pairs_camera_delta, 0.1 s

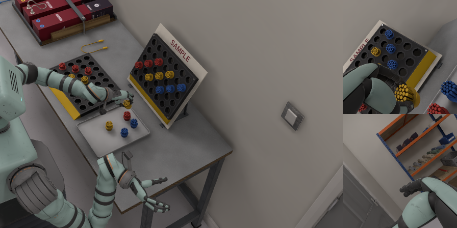R -18 251 1417, 98 6 19, 7 78 -62, 81, tips 13 -10 103, 18 89 104, 3 90 105. L -203 -49 2040, 22 42 88, -89 46 0, 22, tips 13 -21 104, 20 -57 105, 6 -56 105. Base. Camera 2491, 11 -62 -78

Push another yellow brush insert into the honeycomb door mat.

R: position x=+0 y=+0 z=+0 rotation rx=+0.0 ry=+0.0 rz=+0.1 | L: position x=-34 y=-37 z=+25 rotation rx=+4.6 ry=+1.0 rz=-4.0 grip=-15 thumb thumb_x=+1 thumb_y=-15 thumb_z=-4 index index_x=-1 index_y=+7 index_z=-2 middle middle_x=+0 middle_y=+7 middle_z=-2 | base forward=+0 left=+0 turn_left=+0.0
